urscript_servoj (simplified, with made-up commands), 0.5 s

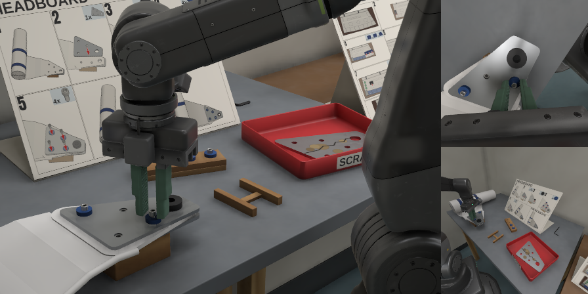R joints -63 6 104 0 70 -72, 262 253 77, 0 0 -100, -71 -70 0, 18. Torso joints 319. Base. Camera -519 575 530, 81 -44 -40, -47 -88 1
servoj([-1.0958, 0.1061, 1.8186, 0.0046, 1.2144, -1.2522])
rq_move(214)
set_torso([0.319])
set_base([0.000, 0.000, 0.0000])

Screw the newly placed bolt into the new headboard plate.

servoj([-1.0991, 0.1057, 1.8222, -0.0015, 1.2114, -2.4346])
